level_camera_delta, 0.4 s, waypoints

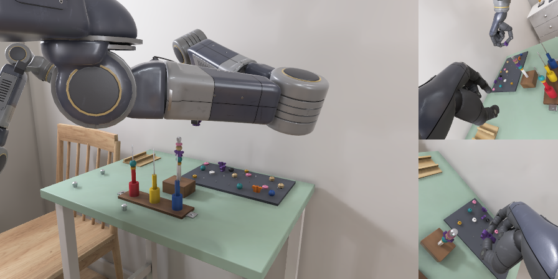R -29 183 840, 1 100 3, 21 -3 98, 0, tips 17 35 106, 19 55 108, 7 45 63, -10 42 56, -22 42 51. L -341 150 901, 44 90 4, -90 44 -8, 14, tips 15 -27 125, 15 -68 126, 6 -44 74, -10 -40 66, -22 -39 60. Base. Camera 391, 1 26 97, 100 -2 0

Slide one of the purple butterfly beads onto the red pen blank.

R389511476500502501501t501505497i501494497m500501499r500501499l500500500 L500500500500500500499t500500500i500500500m500501500r500500500l500500500 B500500500
